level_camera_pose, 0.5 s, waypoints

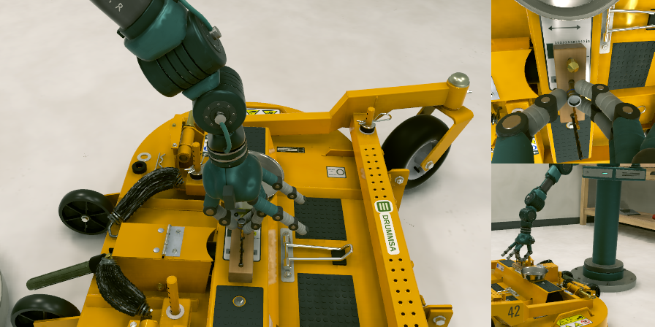R 8 632 588, 14 99 1, 99 -14 -4, 8, tips 0 -16 144, 35 103 129, 12 9 147, -12 10 147, -35 103 129. Camera 910, 2 65 76, 100 -3 0
R502658397514599501599486496008t500500500i500500500m500500500r500500500l500500500

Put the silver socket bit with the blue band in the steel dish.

R502657397514599501599486496000t500509497i500489509m500494497r500495498l500489509
